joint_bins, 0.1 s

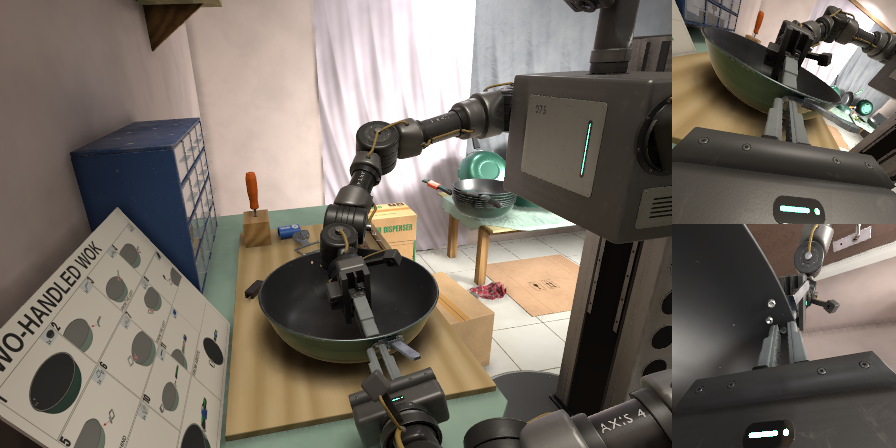R joints 83 -3 -121 63 16 25 -174, 574 222 87, -5 96 -28, 9 28 95, 12. L joints 62 50 -92 68 4 73 -103, 571 254 73, -2 -100 1, -97 2 23, 7. Torso joints 599. Base. Camera 700 729 475, -15 -92 -36, -98 18 -5

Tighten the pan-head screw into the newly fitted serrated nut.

128 128 128 128 128 128 128 0 128 128 128 128 128 128 128 0 128 128 128 128
